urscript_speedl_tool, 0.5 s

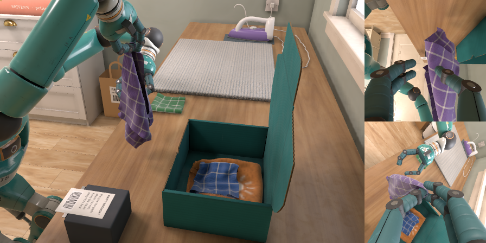R -120 252 762, 17 72 68, 62 -61 49, 0, tips 0 -4 145, 12 5 147, -12 0 146. L -157 448 860, -25 53 -81, 95 -2 -30, 34, tips 0 27 145, 12 -25 146, -12 -25 146. Base. Camera 1382, 0 53 85, 100 0 0

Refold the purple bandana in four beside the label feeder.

speedl(in_tool([0.000, 0.000, 0.000, 0.00, 0.01, -0.01]), a=5) # right
rq_move(255) # right
set_thumb([0.000, 0.000, 0.000]) # right
set_index([0.000, 0.000, 0.000]) # right
set_middle([0.000, 0.000, 0.000]) # right
speedl(in_tool([0.000, -0.001, 0.005, 0.01, -0.01, -0.02]), a=5) # left
rq_move(186) # left
set_thumb([0.000, 0.000, 0.000]) # left
set_index([0.000, 0.000, 0.000]) # left
set_middle([0.000, 0.000, 0.000]) # left
set_base([0.000, 0.000, 0.000])
